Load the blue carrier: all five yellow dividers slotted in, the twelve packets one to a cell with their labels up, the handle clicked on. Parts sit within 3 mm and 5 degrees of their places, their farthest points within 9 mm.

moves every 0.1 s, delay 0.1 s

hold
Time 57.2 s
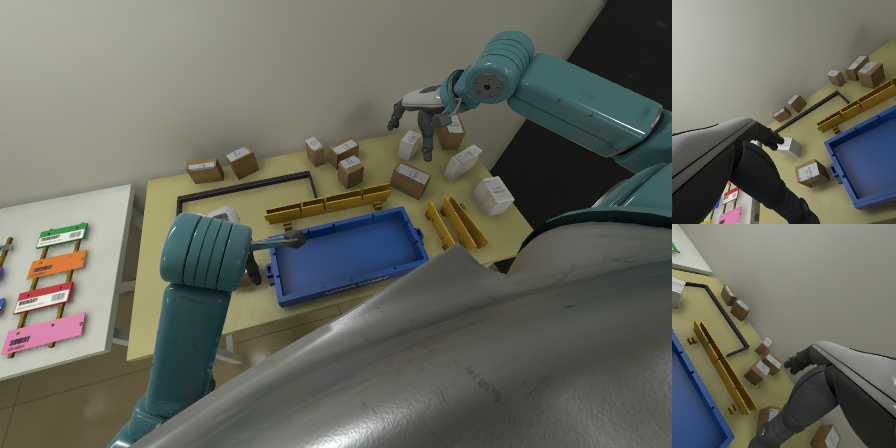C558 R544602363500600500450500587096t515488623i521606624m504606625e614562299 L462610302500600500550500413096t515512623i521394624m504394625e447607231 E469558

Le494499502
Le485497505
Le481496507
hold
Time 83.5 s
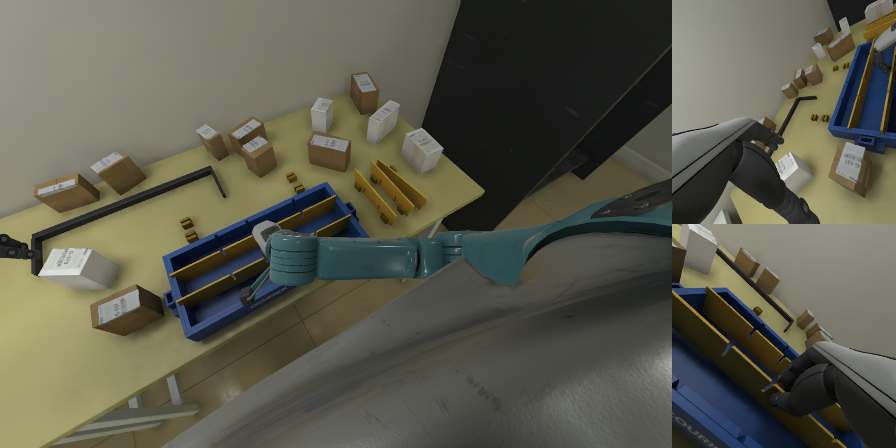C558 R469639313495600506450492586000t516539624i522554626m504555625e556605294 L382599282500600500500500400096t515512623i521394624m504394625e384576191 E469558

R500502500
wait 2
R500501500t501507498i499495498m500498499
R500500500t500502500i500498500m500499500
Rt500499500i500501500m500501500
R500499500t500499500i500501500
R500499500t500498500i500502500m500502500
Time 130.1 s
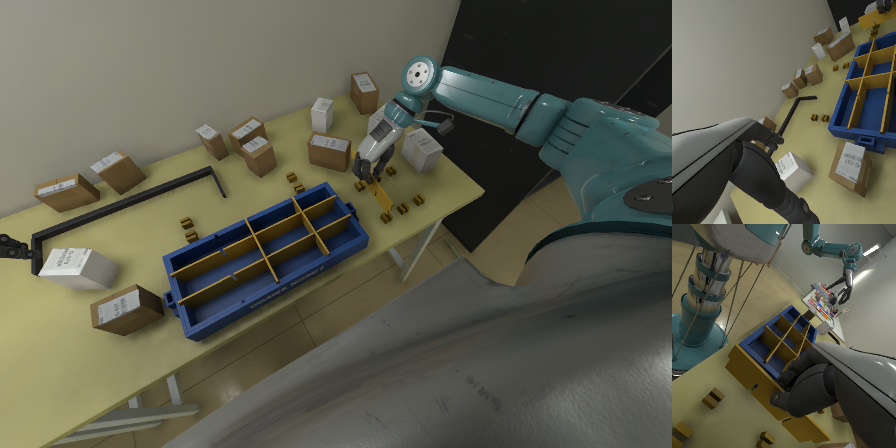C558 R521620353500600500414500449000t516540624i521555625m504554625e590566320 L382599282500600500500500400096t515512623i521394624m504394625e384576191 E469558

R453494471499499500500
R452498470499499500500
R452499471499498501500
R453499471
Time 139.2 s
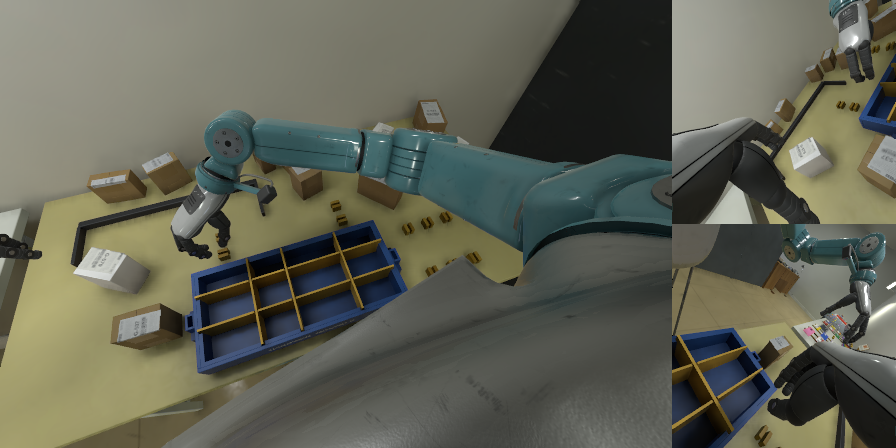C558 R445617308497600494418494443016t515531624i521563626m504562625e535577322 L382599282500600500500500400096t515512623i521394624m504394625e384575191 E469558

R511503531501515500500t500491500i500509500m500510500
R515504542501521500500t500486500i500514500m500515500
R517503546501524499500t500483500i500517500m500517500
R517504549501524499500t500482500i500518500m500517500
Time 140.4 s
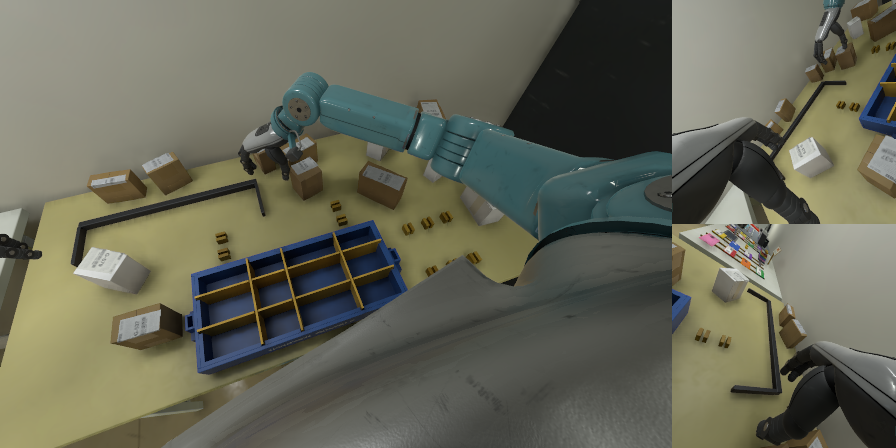C558 R466622364498600499407498536070t515504624i521589626m504589625e554575326 L382599282500600500500500400096t515512623i521394624m504394625e384575191 E469558

R517504549501525499500
R517504548501524499500
R516504546501523499500
R513503540500519499500
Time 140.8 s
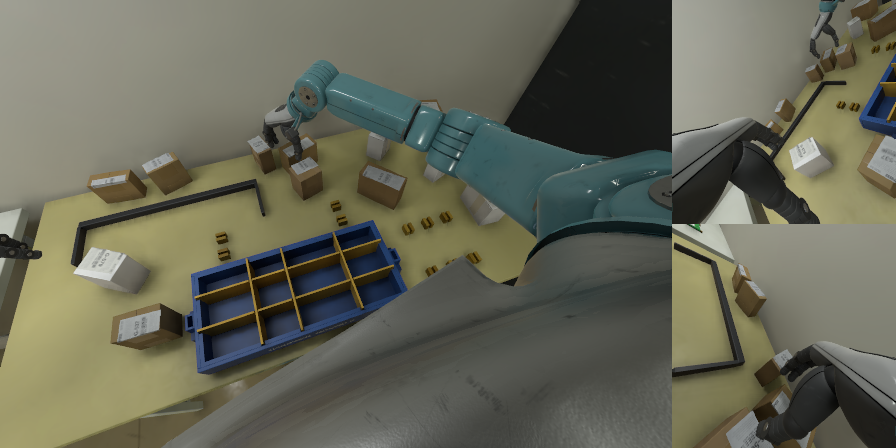C558 R474624385499600500426499567070t515504624i521589626m504590625e550573327 L382599282500600500500500400096t515512623i521394624m504394625e384575191 E469558

R509503529500514499500
R505504516501508499500
R501505505
R500505501
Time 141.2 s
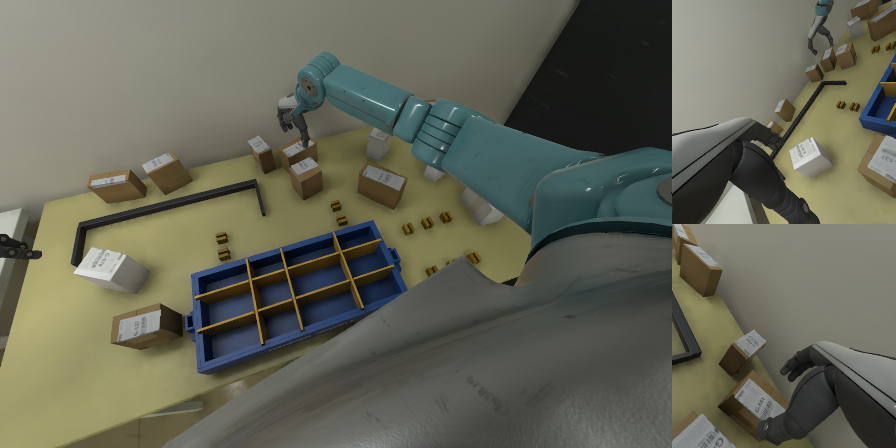C558 R478625396500600500439500579070t515504624i521589626m504590625e546572328 L382599282500600500500500400096t515512623i521394624m504394625e384575191 E469558

R499504499
R499502499500500500500
hold
hold
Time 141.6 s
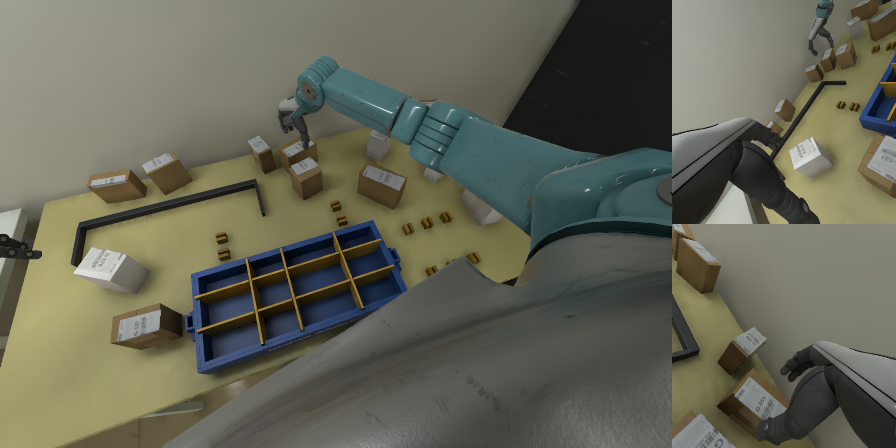C558 R477626396500600500439500579070t515504624i521589626m504590625e545572327 L382599282500600500500500400096t515512623i521394624m504394625e384575191 E469558

R500509499t500505500i500499500m500497500
R500518498t500507500i500497500m500495500
R501519498
R501514500t500505500i500496500m500495500
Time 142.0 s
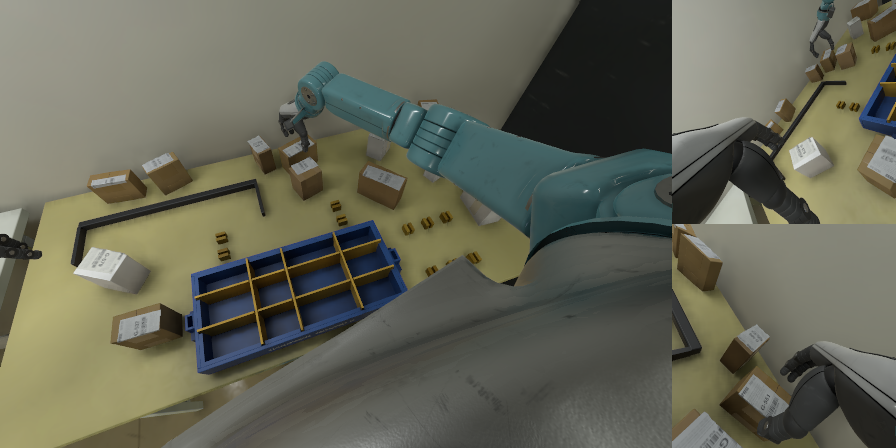C558 R477631395500600500439500579062t515509624i521587626m504586625e544574326 L382599282500600500500500400096t515512623i521394624m504394625e384576191 E469558

R500509500t500504500i500496500m500495500
R499505500t500504500i500496500m500495500
Rt500504500i500496500m500495500
R500501500t500504500i500496500m500495500
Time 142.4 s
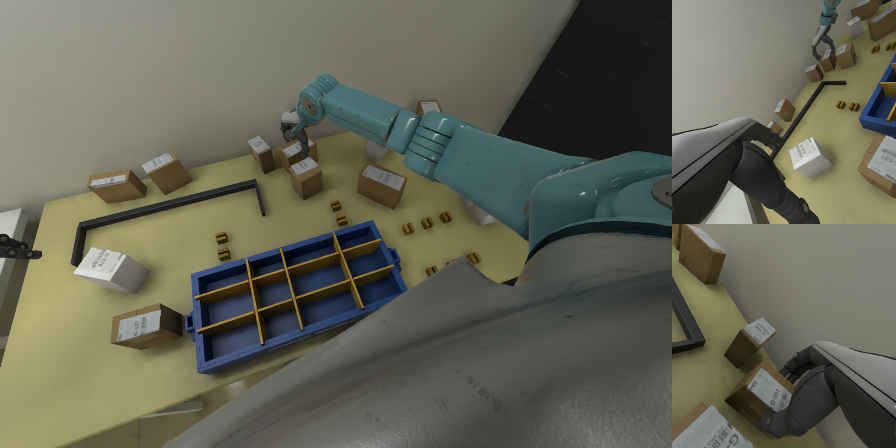C558 R478635395500600500439500579053t515514624i521583626m504580625e543575326 L382599282500600500500500400096t515512623i521394624m504394625e384575191 E469558

Rt500504500i500496500m500495500
Ri500495500m501500500
Rt500498500i500495500
Ri500494500
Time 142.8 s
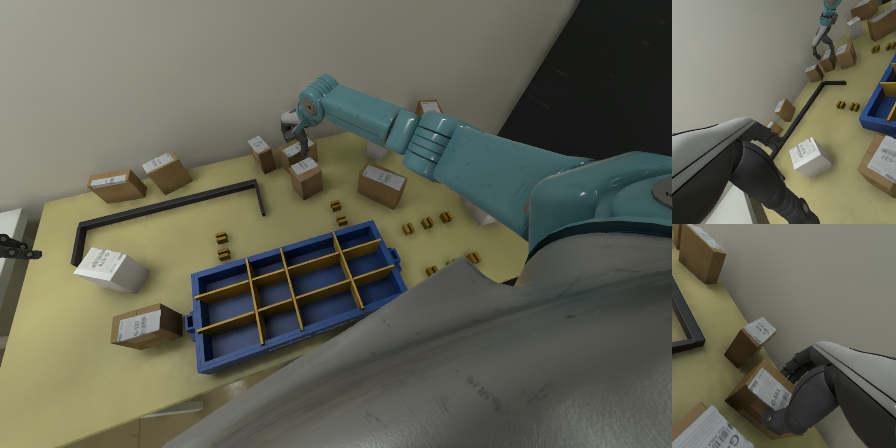C558 R477635395500600500439500579047t515516624i521578626m504578625e543575326 L382599282500600500500500400096t515512623i521394624m504394625e384575191 E469558

Rt500503500i500498500m500498500
R500498500t501509499i500497499m500497499e503497502
R500488500t501514498i500496498m500496499e507494504
R500475500500499500500t501512499i500494499
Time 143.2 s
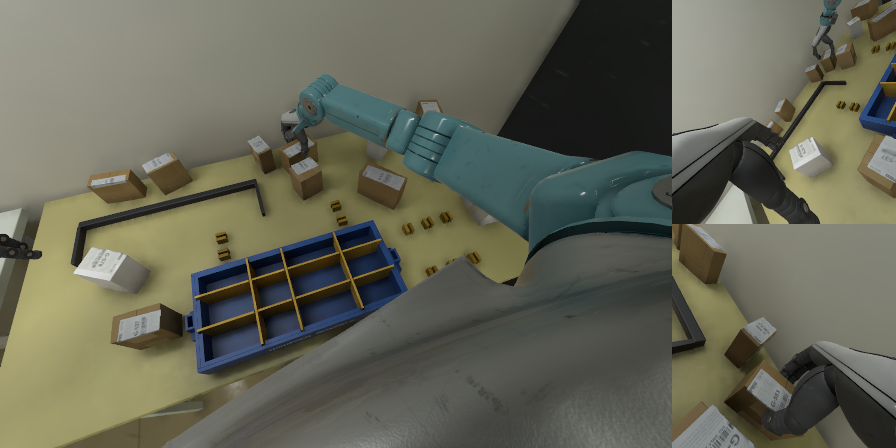C558 R478634395500600500439500579045t515516624i521577626m505577625e544573327 L382599282500600500500500400096t515512623i521394624m504394625e384575191 E469558

R499462496500497500500i500493499m500496499
R498454490500494500500
R496453480500487500500
R495459470500481500500
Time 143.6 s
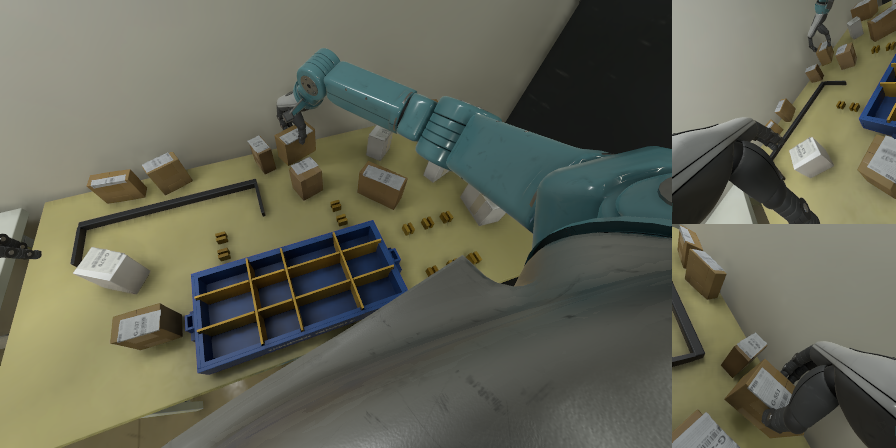C558 R477617392500600500434500575044t515517625i521576625m505577625e551569329 L382599282500600500500500400096t515512623i521394624m504394625e384575191 E469558

R494471463499476500500
R493482459499473500500
R492492457499472500500
R492498457499472500500
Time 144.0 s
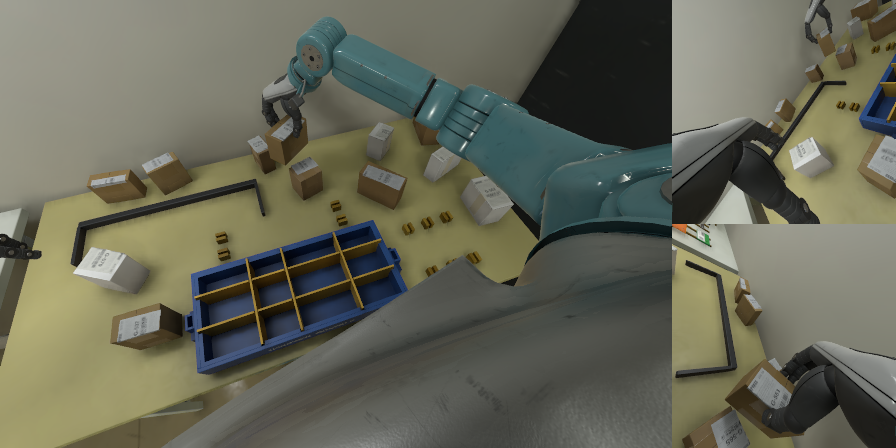C558 R474606376500600501412500547044t515517625i521576625m505577625e558568330 L382599282500600500500500400096t515512623i521394624m504394625e384575191 E469558

R491502457499472500500e504502499
R491504457500472500500e502502499
R492504457500473500500
R492504457499473500500
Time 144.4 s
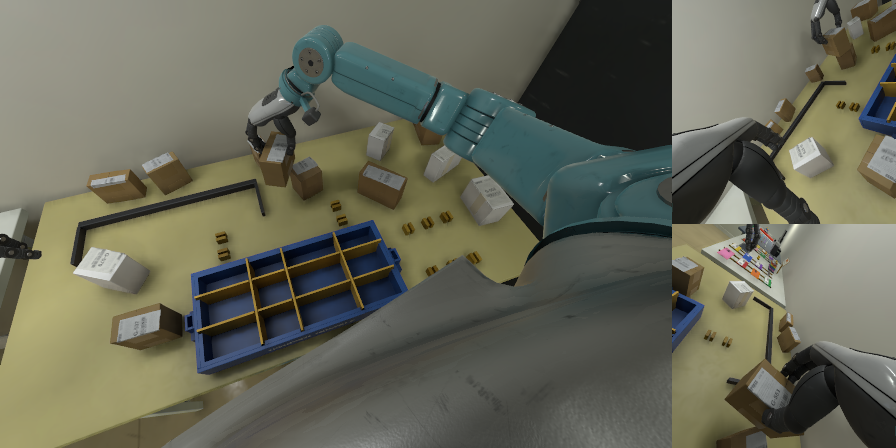C558 R470607357500600501400500507044t515517625i521576625m505577625e559569329 L382599282500600500500500400096t515512623i521394624m504394625e384575191 E469558

R492503457499472500500
R492503457499472500500
R492503457499473500500
R492504458499473500500
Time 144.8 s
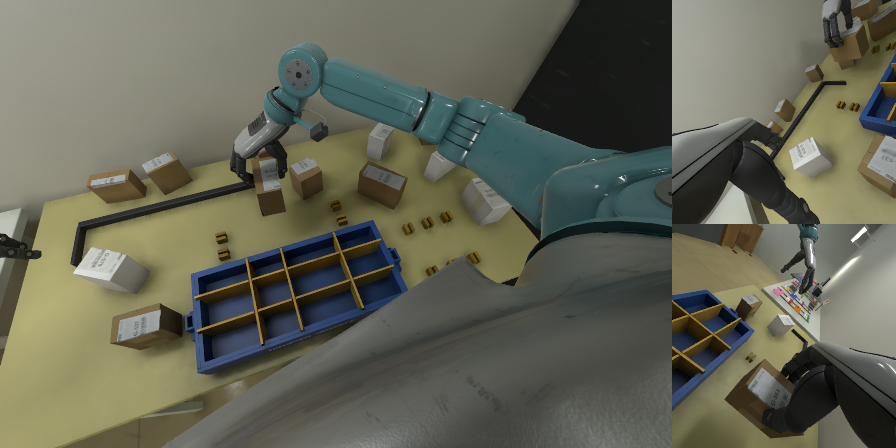C558 R466608339500600501406500466044t515517625i521576625m505577625e554572328 L382599282500600500500500400096t515512623i521394624m504394625e384575191 E469558

R492503457500472500500
R492503457500473500500
R492503458500473500500
R492503458499473500500
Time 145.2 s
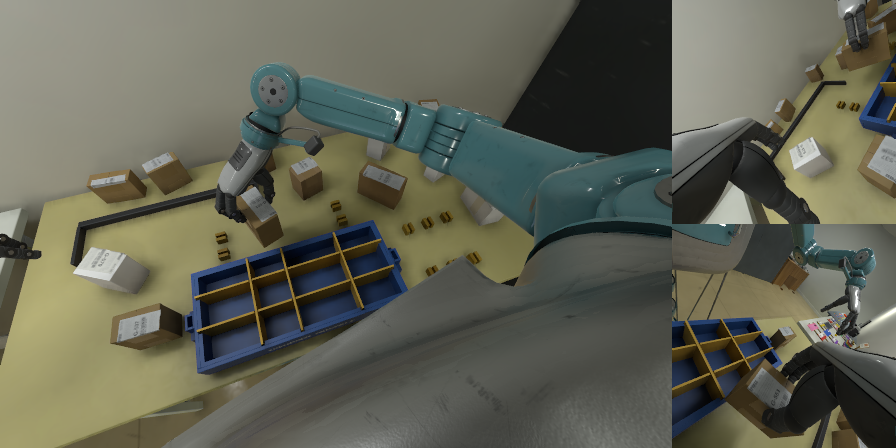C558 R463610320500600501427500431044t515517625i521576625m505577625e545573327 L382599282500600500500500400096t515512623i521394624m504394625e384575191 E469558

R492503458499473499500
R492503458500473499500
R492503457500473500500
R492503457500473500500
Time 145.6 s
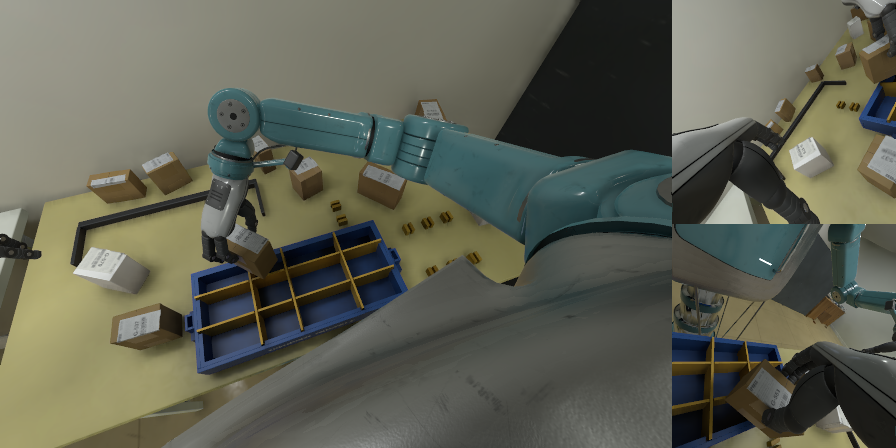C558 R459611302500600500461500408044t515517625i521576625m505577625e533575323 L382599282500600500500500400096t515512623i521394624m504394625e384575191 E469558

R492503458500473500500
R492502458500473500500
R492503458499473500500
R493503459499474500500e467494481
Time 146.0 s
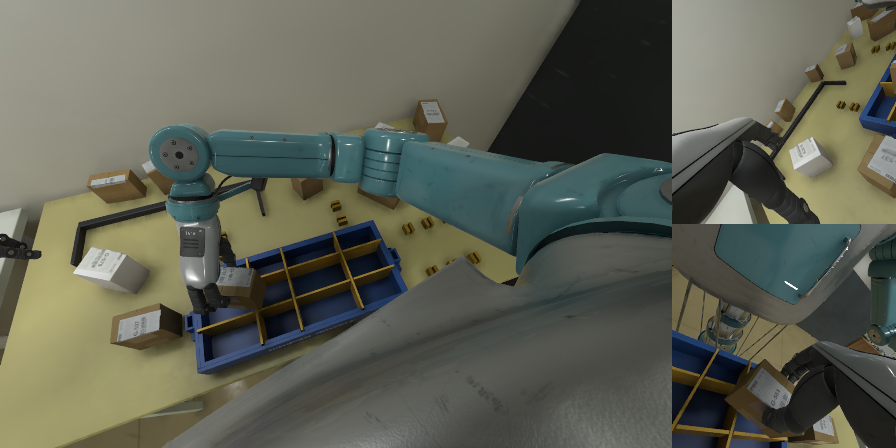C558 R455613284500600500501500400044t515517625i521576625m505577625e518574316 L382599282500600500500500400096t515512623i521394624m504394625e384575191 E469558

R494502466500478500500e472489485
R496501475500484500500e478488490
R498504486500491500500e488491496
R499506495e496495500
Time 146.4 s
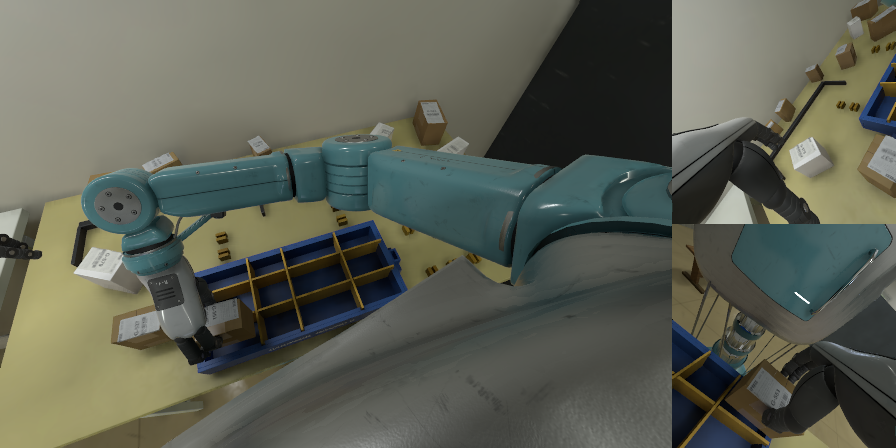C558 R452614271500600500530500405044t515517625i521576625m505577625e508570312 L382599282500600500500500400096t515512623i521394624m504394625e384576191 E469558

R500505500e500496502
R500503501e500496503
Re500497502
hold
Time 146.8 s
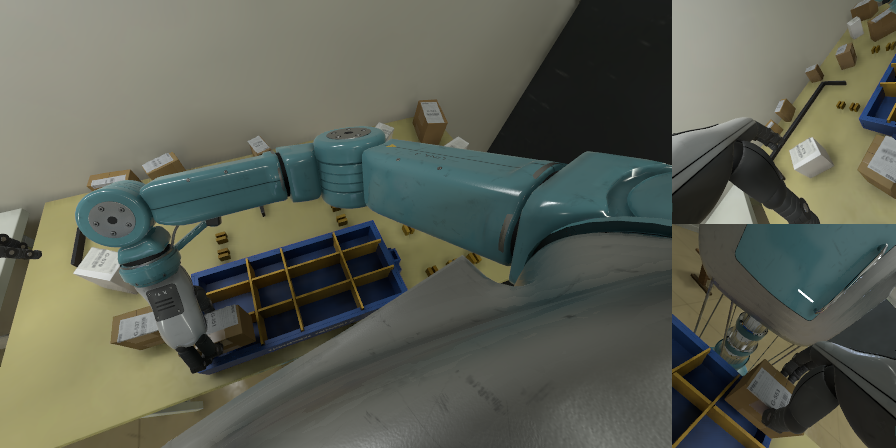C558 R452616270500600500531500405044t515517625i521576625m505577625e508569313 L382599282500600500500500400096t515512623i521394624m504394625e384575191 E469558

hold
R500500500
R500501500
R501505500500501501500
R501510500501502502500e504500504
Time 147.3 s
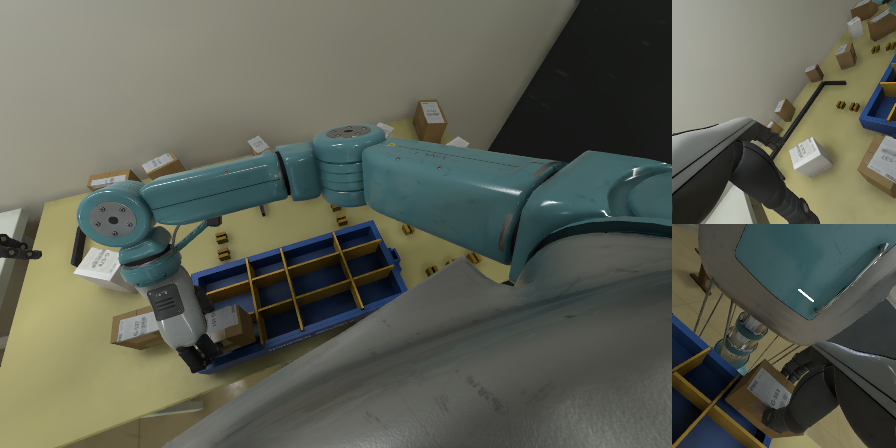C558 R452617270500600500531500405044t515517625i521576625m505577625e509569313 L382599282500600500500500400096t515512623i521394624m504394625e384575191 E469558

R501509500e502496504
R501505501e501495503
R502503504
R504503506
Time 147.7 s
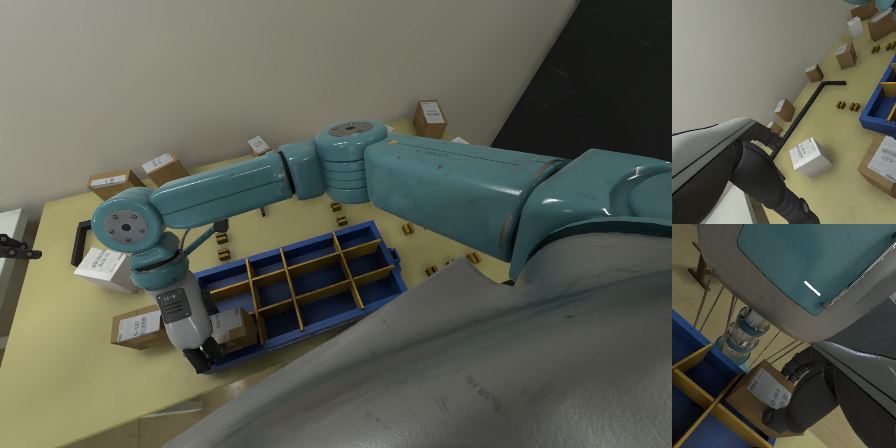C558 R453620271498600501529501404044t515517625i521576625m505577625e510568314 L382599282500600500500500400096t515512623i521394624m504394625e384576191 E469558

R503506504
R500509500
R498513498
R498517498
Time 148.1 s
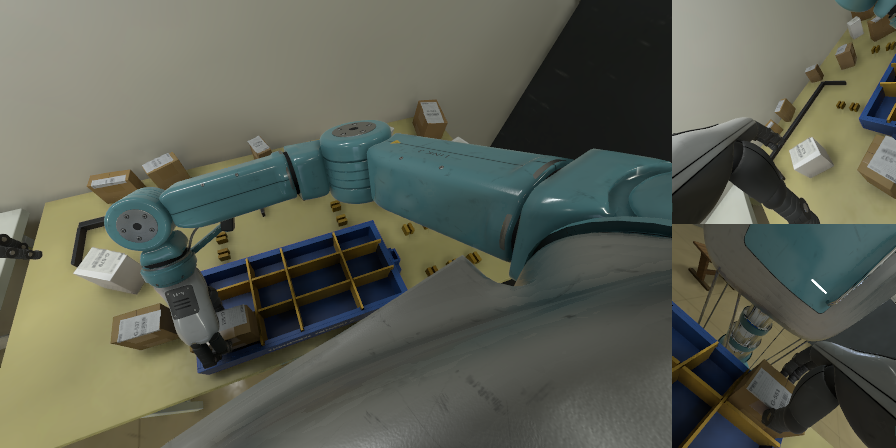C558 R453624272498600501529501404044t515517625i521576625m505577625e510570314 L382599282500600500500500400096t515512623i521394624m504394625e384576191 E469558

R499519499
R500516499
R500512499
R500510500
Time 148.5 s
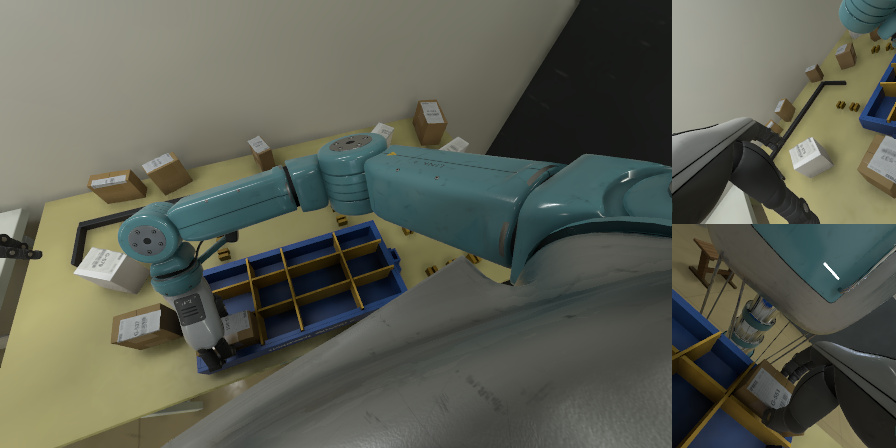C558 R453631271498600501529501404044t515517625i521576625m505577625e510573311 L382599282500600500500500400096t515512623i521394624m504394625e384576191 E469558

hold
R500501500
hold
hold
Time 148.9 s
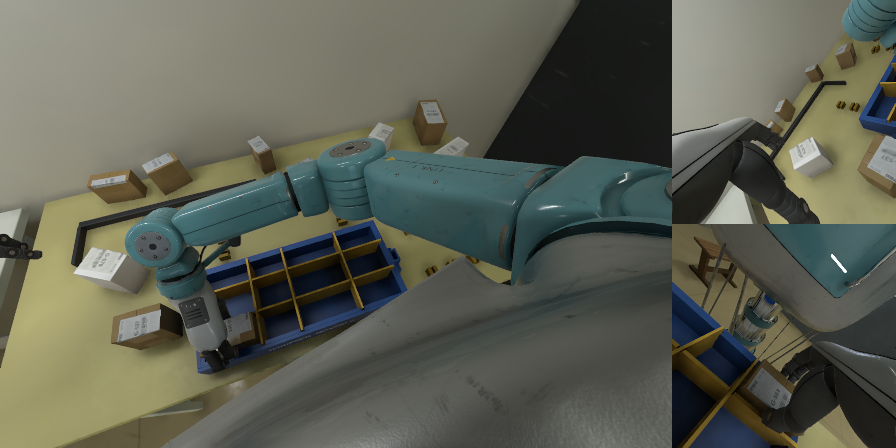C558 R453633271498600501529501404044t515517625i521577625m505577625e510574311 L382599282500600500500500400096t515512623i521394624m504394625e384576191 E469558

R500501500t500505499i500497500m500498500
Rt501500500i500499500m500499500
R500501500t500499500i500501500m500501500
Rt500499500i500502500m500502500
Rt500498500i500503500m500503500
R501498500t500497500i500503500m500503500
R501484502500501500500t500491500i500508500m500508500
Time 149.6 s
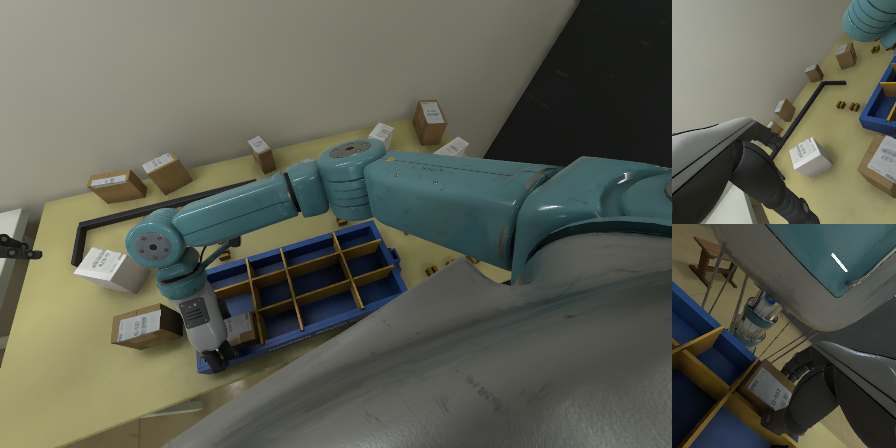C558 R453633271498600501529501404050t515514625i522580625m505580625e510574311 L382599282500600500500500400096t515512623i521394624m504394625e384576191 E469558

R504472507500503501500t500489500i500510500m500510500
R513477522500511501500e525490526
R523489538499519502500e544495533
R528496546499523502500
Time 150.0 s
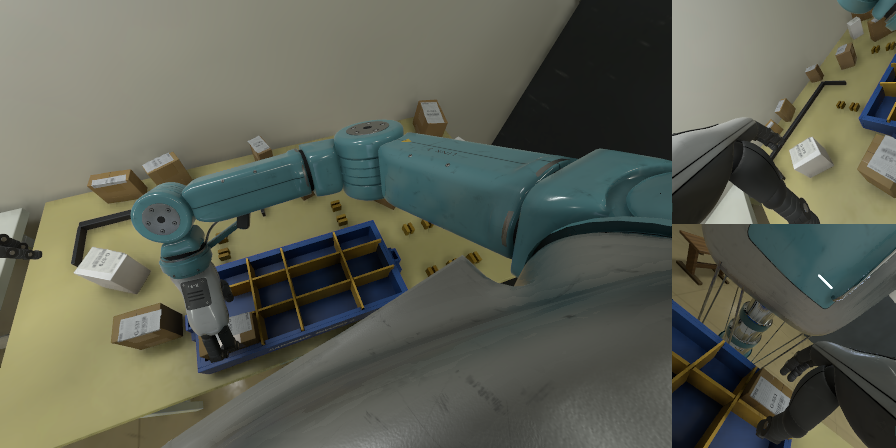C558 R459624280496600501514502401070t515504625i522589625m504590625e521570321 L382599282500600500500500400096t515512623i521394624m504394625e384576191 E469558

R528499547499523502500
R528500546500523502500
R528500546500524503500
R528500546500524503500
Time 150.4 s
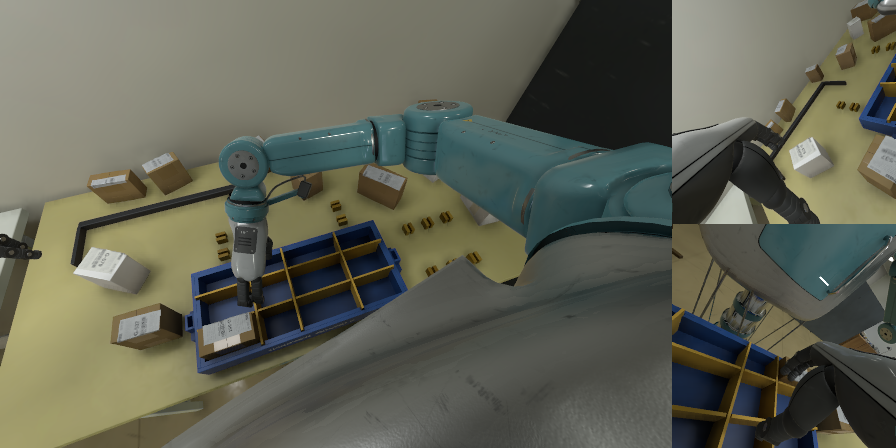C558 R471624300493600503478501402071t515503625i522589625m504590625e546570329 L382599282500600500500500400096t515512623i521394624m504394625e384575191 E469558

R528500546501523502500
R527500546501523502500e547490502
R527500546501524502500
R528500547501524502500
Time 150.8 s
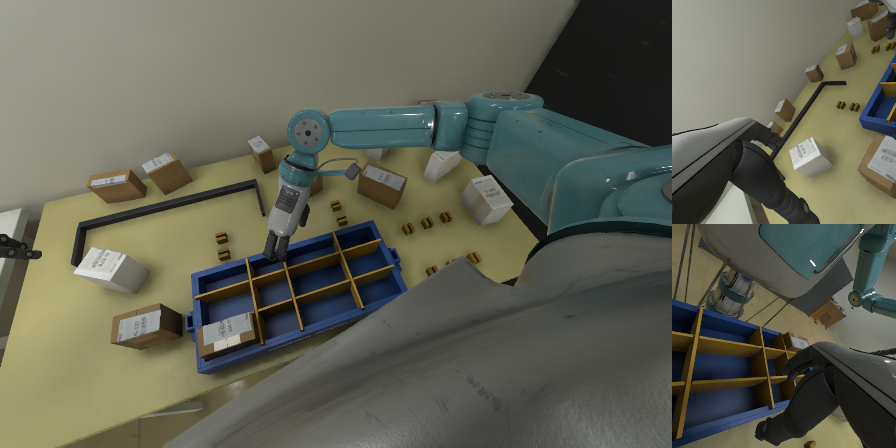C558 R483624320491599507445501416071t515503625i522590625m504590625e567567329 L382599282500600500500500400096t515512623i521394624m504394625e384576191 E469558

R528500546502523502500
R527500546502523502500
R527500546502524502500
R528500545502524501500
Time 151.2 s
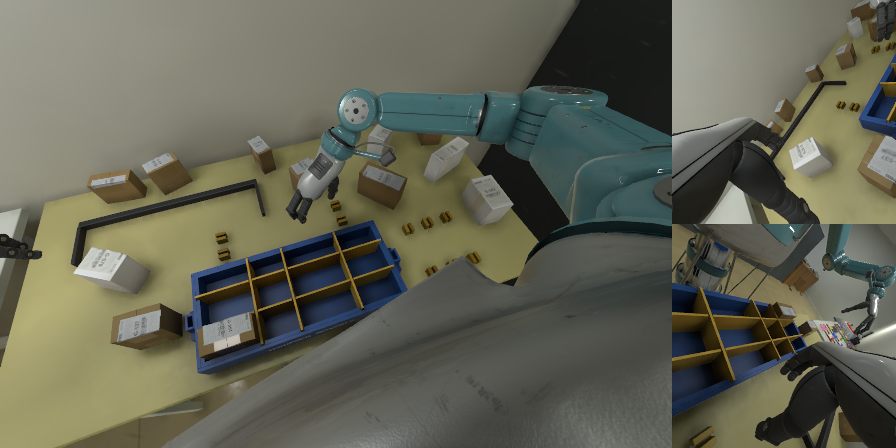C558 R496624340492599512420500441071t515503625i522590625m504590625e582564326 L382599282500600500500500400096t515512623i521394624m504394625e384576191 E469558

R527499546503523501500e522489494
R527500546503523501500e518489495
R527500546503524501500
R527500545503524501500
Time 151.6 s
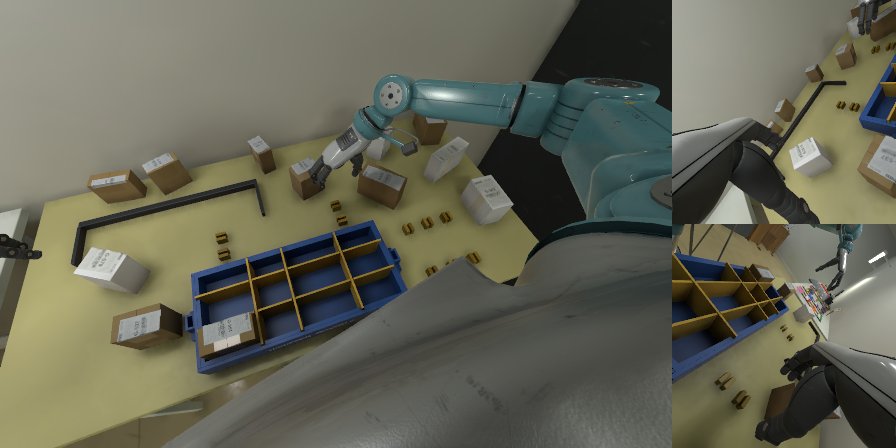C558 R508623360496598518404501472071t515503625i522590625m504590625e590560323 L382599282500600500500500400096t515512623i521394624m504394625e384576191 E469558

R526500546503523501500
R526499546503523500500
R527500546503524500500
R527499547503524500500
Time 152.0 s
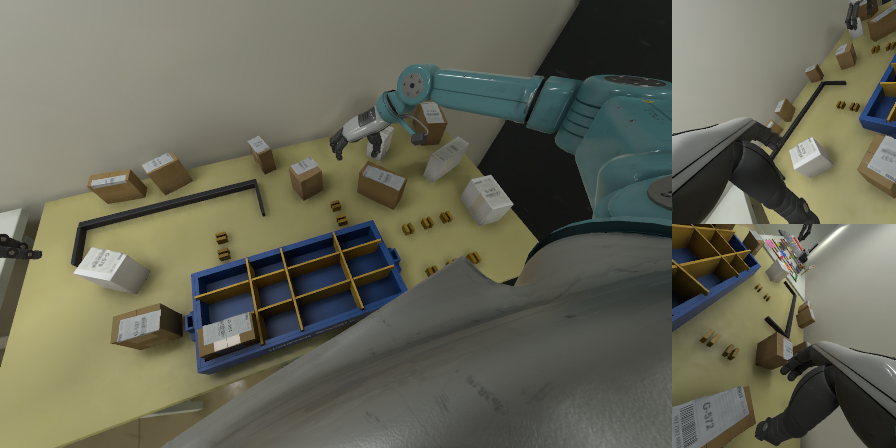C558 R520623380502598522400500507071t515503625i522590625m504590625e593558322 L382599282500600500500500400096t515512623i521394624m504394625e384576191 E469558

R527500546503524500500
R526500546503523499500
R524500544503522499500e489498507
R520499537503519499500
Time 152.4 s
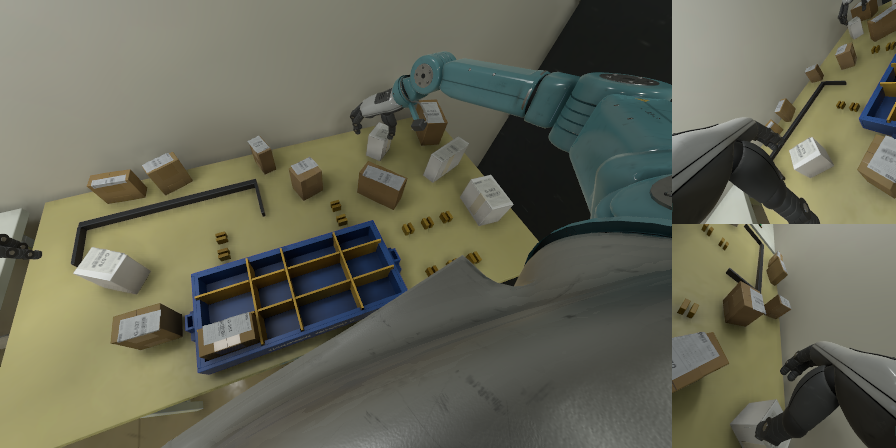C558 R532623400510597523409500541071t515503625i522590625m504590625e589558324 L382599282500600500500500400096t515512623i521394624m504394625e384576191 E469558

R516500528502514499500
R508503515501508499500
R502505505
R499505501
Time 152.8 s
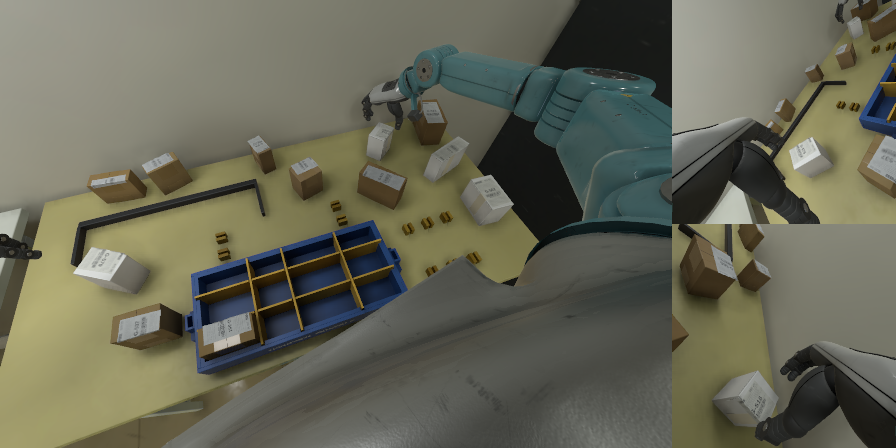C558 R537624407515596523415500553071t515503625i522590625m504590625e586559325 L382599282500600500500500400096t515512623i521394624m504394625e384575191 E469558

R500505500
hold
hold
hold
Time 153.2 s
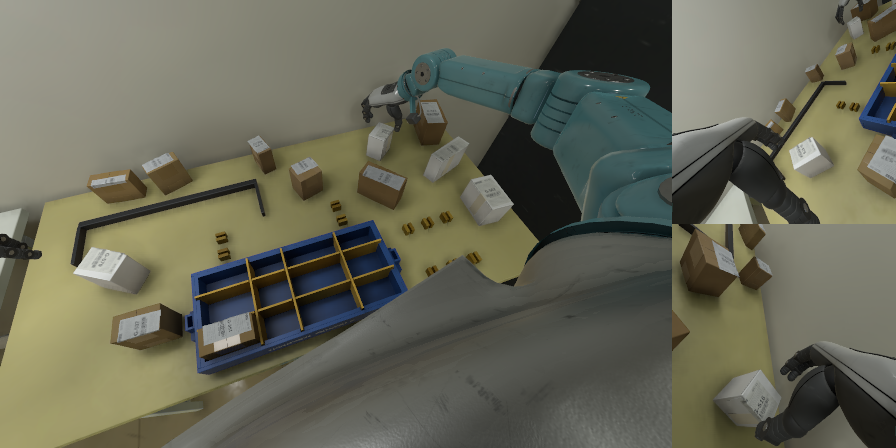C558 R537625407515596523415500553071t515503625i522590625m504590625e586559325 L382599282500600500500500400096t515512623i521394624m504394625e384575191 E469558

R500509499t500504500i500495500m500495500
R500517499
R500518499t500504500i500495500m500495500
R500514500t500504500i500495500m500495500
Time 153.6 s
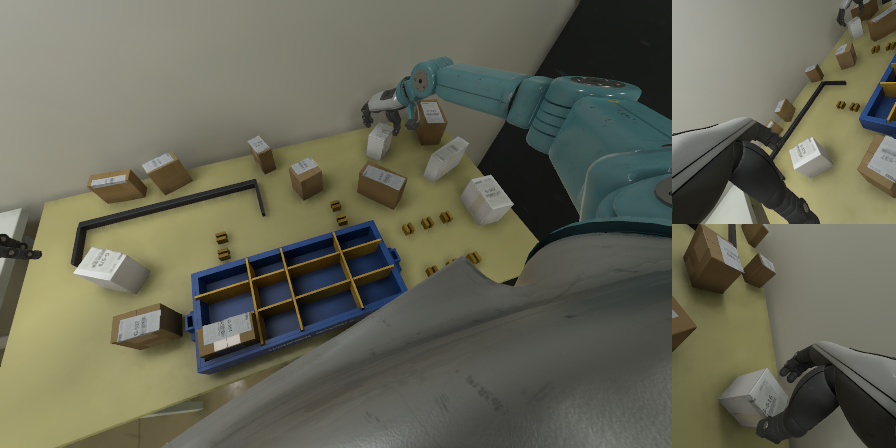C558 R537631407515596523415500553063t515507625i522585625m505585625e584562325 L382599282500600500500500400096t515512623i521394624m504394625e384575191 E469558

R500509500t500504500i500495500m500495500
R500505500t500504500i500495500m500495500
Rt500504500i500495500m500495500
R500501500t500504500i500495500m500495500
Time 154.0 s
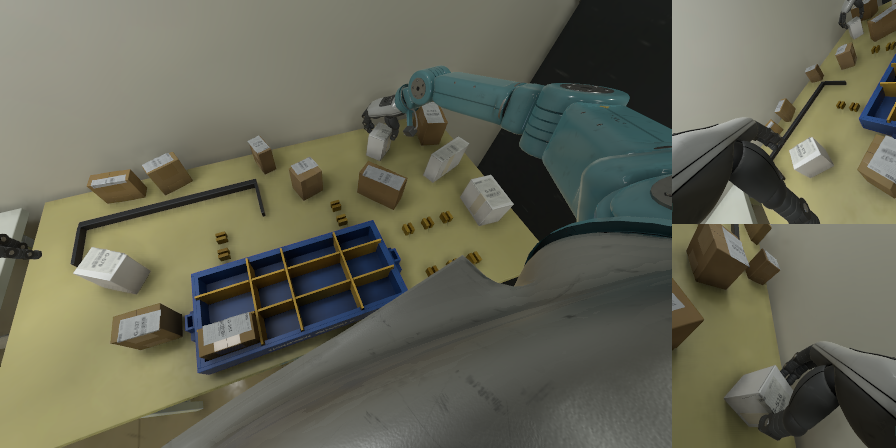C558 R537633407515596523415500553053t515511625i521579625m505579625e583563325 L382599282500600500500500400096t515512623i521394624m504394625e384575191 E469558

Rt500504500i500495500m500495500
Rt500504500i500495500m500495500
Rt500499500i500498500m499495500
Rt500502500m499500500
Rt500507499i499497499
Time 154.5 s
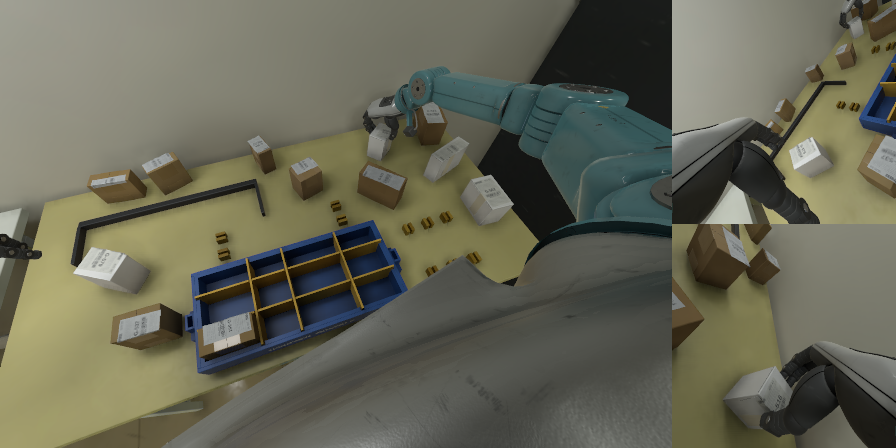C558 R537633407515596523415500553047t515512625i521575626m504574625e583563325 L382599282500600500500500400096t515512623i521394624m504394625e384575191 E469558

R500498500t500512499i499494499m500499499
R500489500
R499476499500499500500t500511499i500492499m501495499
R498463495500497500500
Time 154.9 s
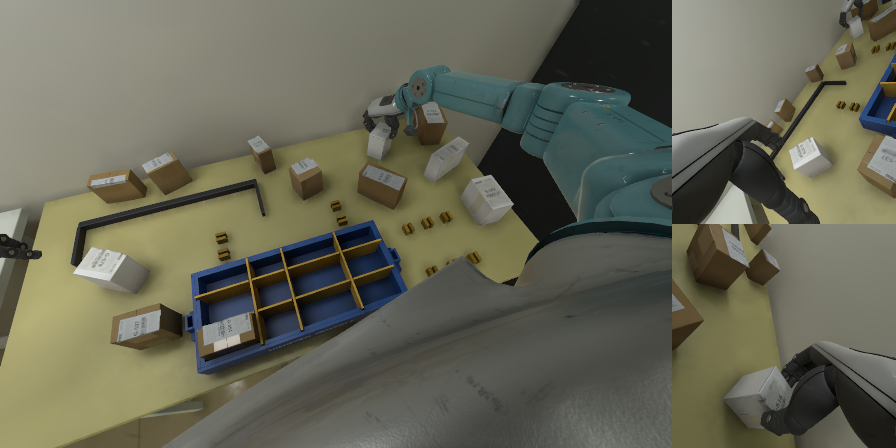C558 R537630407515596523415500553044t515515624i521575625m504575625e585561325 L382599282500600500500500400096t515512623i521394624m504394625e384575191 E469558

R495454489500494501500
R491456478500489501500
R486463468499483500500
R482476460498478500500e516487493
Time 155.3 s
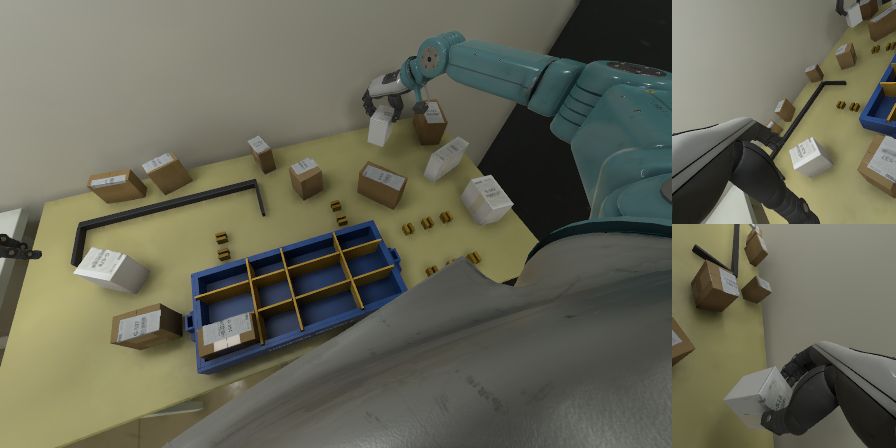C558 R534613400511596525409500542044t515515624i521574625m505574625e594554323 L382599282500600500500500400096t515512623i521394624m504394625e384575191 E469558

R479487455498476501500e513490494
R478495452498474501500
R478499451498474500500
R478500451498474500500
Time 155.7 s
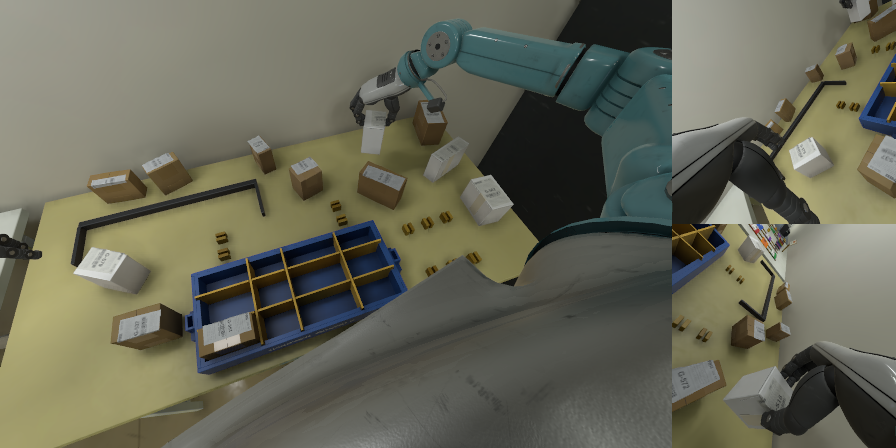C558 R524607381502597526400500507044t515515624i521574625m505574625e598551320 L382599282500600500500500400096t515512623i521394624m504394625e384576191 E469558

R477501451498473500500
R477501452498473500500
R477501451497474500500
R477500451497474500500
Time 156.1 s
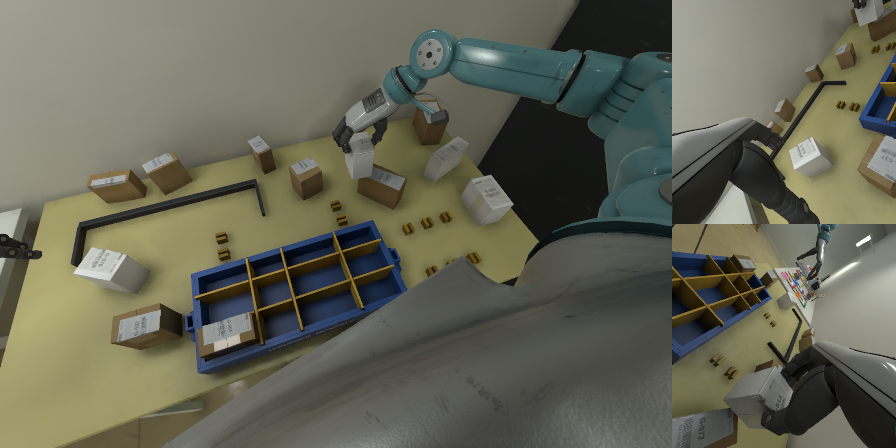C558 R514607360493597523405500468044t515515624i521574625m505574625e597553320 L382599282500600500500500400096t515512623i521394624m504394625e384575191 E469558

R477499452498474499500
R477500453499474499500e484505509
R478500453499474499500
R478500452498474499500
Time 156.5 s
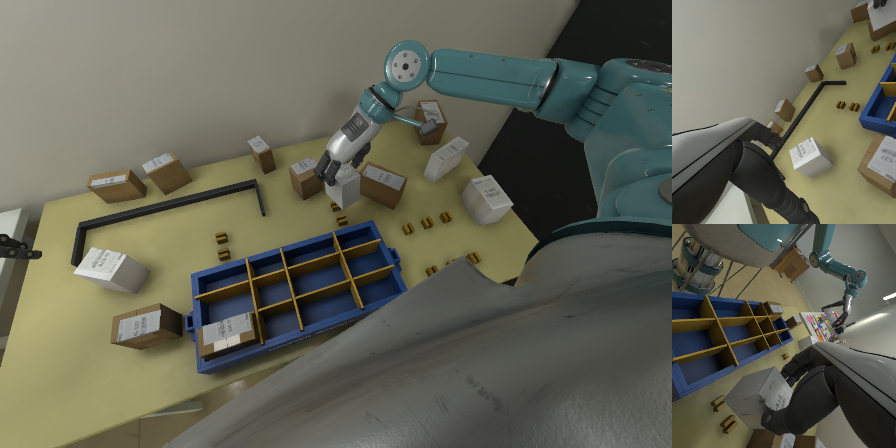C558 R504607339486598517424501435044t515515624i521574625m505574625e591555324 L382599282500600500500500400096t515512623i521394624m504394625e384575191 E469558

R478500452498474499500
R477500453499474499500
R477500453499474498500
R477499452499474498500
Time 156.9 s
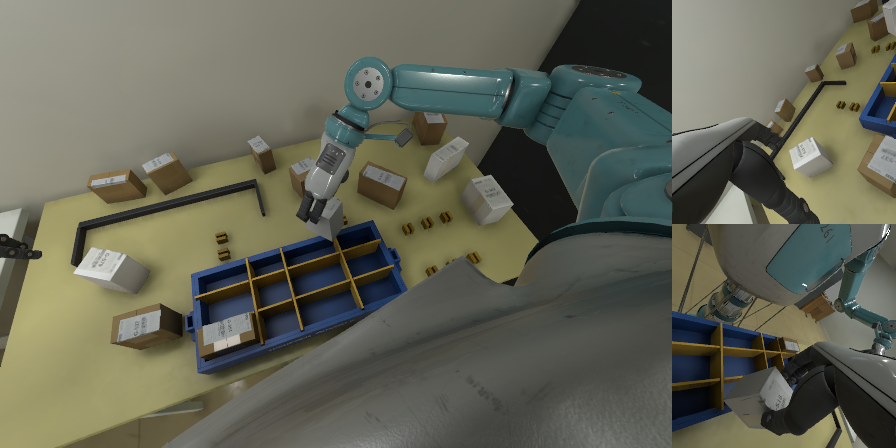C558 R493607318483598509455500411044t515515624i521574625m505574625e577560329 L382599282500600500500500400096t515512623i521394624m504394625e384575191 E469558

R477499452499474499500e455507508
R477500452499474499500e451506506
R477500453500475499500t501511499
R477500453500475498500
